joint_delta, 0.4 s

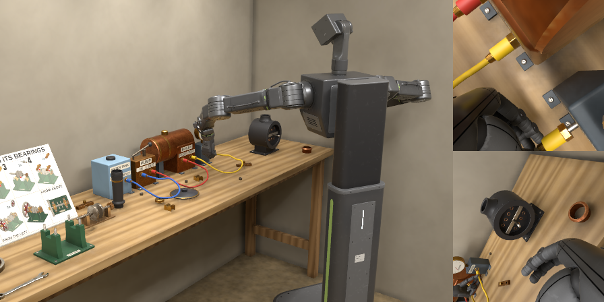R joints 48 82 -72 110 152 -32 34, 451 -221 231, -7 100 -3, 77 3 -64, 46, tips 13 10 105, 20 69 106, 6 69 105, -8 33 56, -18 33 50. L joints 72 49 -98 64 102 -51 135, 611 314 63, 49 -65 -58, 33 -47 82, 3, tips 12 -26 105, 20 -42 105, 5 -42 107, -8 -35 49, -18 -34 44. Torso joints 756. Base. Camera -1781 1326 838, 87 -40 -28, -41 -91 1

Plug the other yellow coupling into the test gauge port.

R502495499495496498505501t500500500i500500500r500500500l500500500 L491462519413526481446497t502487497i499505498m500507497r500500502l500500501 B500500500
